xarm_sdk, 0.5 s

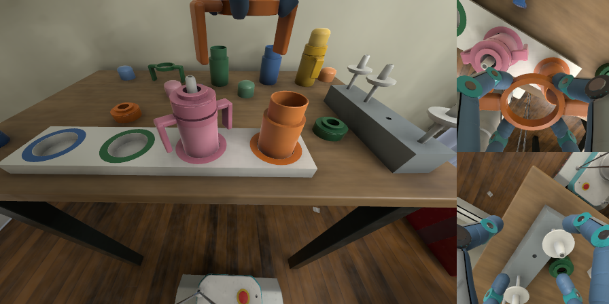R 346 -334 954, 0 0 -100, 20 98 0, 78, tips 0 -46 123, 46 0 123, 0 45 123, -45 0 123. L 372 -9 1001, 0 0 -100, 97 -24 0, 56, tips 0 34 123, 34 0 123, 0 -35 123, -35 0 123. Base. Camera 158 3 1001, 71 2 -71, 3 -100 0
right.set_servo_cartesian([346.3, -334.1, 953.7, 179.8, 0.0, 168.7])
right.set_gripper_position(523)
right.move_thumb(0.0, -45.7, 122.9)
right.move_index(45.8, 0.0, 123.3)
right.move_middle(0.0, 45.3, 122.6)
right.move_ring(-45.1, 0.0, 122.6)
left.set_servo_cartesian([372.0, -9.4, 1000.9, -179.9, -0.1, 76.4])
left.set_gripper_position(375)
left.move_thumb(0.0, 33.6, 122.8)
left.move_index(34.5, 0.0, 122.6)
left.move_middle(0.0, -35.5, 122.8)
left.move_ring(-34.7, 0.0, 123.0)
base.move(0.0, 0.0, 0.0)

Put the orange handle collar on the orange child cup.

right.set_servo_cartesian([346.4, -333.5, 953.7, 179.9, 0.0, 168.6])
right.set_gripper_position(527)
right.move_thumb(0.0, -46.3, 122.9)
right.move_index(45.7, 0.0, 123.4)
right.move_middle(0.0, 45.5, 122.6)
right.move_ring(-46.2, 0.0, 122.6)
left.set_servo_cartesian([356.2, -71.7, 939.9, -180.3, 0.0, 86.2])
left.set_gripper_position(278)
left.move_thumb(0.0, 19.2, 118.3)
left.move_index(15.7, 0.0, 116.4)
left.move_middle(0.0, -14.3, 116.3)
left.move_ring(-14.1, 0.0, 116.4)
